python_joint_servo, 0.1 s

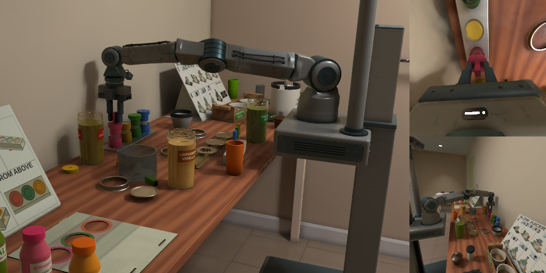R joints -28 78 -51 29 51 83 97, 753 213 118, 0 0 -100, -100 4 0, 28. Torso joints 556. Base. Camera -125 1772 569, 31 -91 -28, -94 -33 3
arm.servo_j([-0.487, 1.367, -0.896, 0.511, 0.883, 1.447, 1.702])
arm.gripper.move(0.028)
torso.move(0.556)
base.move(0.000, 0.000, 0.000)

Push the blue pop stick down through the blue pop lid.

arm.servo_j([-0.482, 1.330, -0.896, 0.497, 0.868, 1.489, 1.708])
